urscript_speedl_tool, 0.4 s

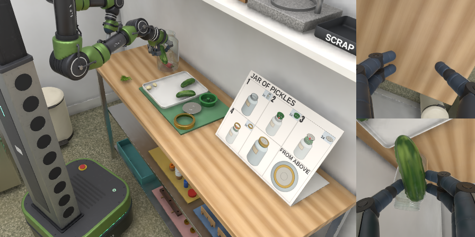R -84 746 1425, 7 82 57, -98 16 -10, 29, tips 0 -24 146, 12 22 147, -12 22 147. L -333 856 1682, 23 96 -15, -65 4 -75, 60, tips 0 39 145, 12 -38 147, -12 -38 147. Base. Camera 934, 0 63 78, 100 1 0

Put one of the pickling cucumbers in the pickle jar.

speedl(in_tool([-0.176, -0.044, -0.029, 0.25, -0.62, 0.29]), a=5) # right
rq_move(227) # right
set_thumb([0.000, 0.000, 0.000]) # right
set_index([0.000, 0.000, 0.000]) # right
set_middle([0.000, 0.000, 0.000]) # right
speedl(in_tool([0.000, 0.000, 0.000, 0.00, 0.00, 0.00]), a=5) # left
rq_move(132) # left
set_thumb([0.000, 0.000, 0.000]) # left
set_index([0.000, 0.000, 0.000]) # left
set_middle([0.000, 0.000, 0.000]) # left
set_base([0.000, 0.000, 0.000])
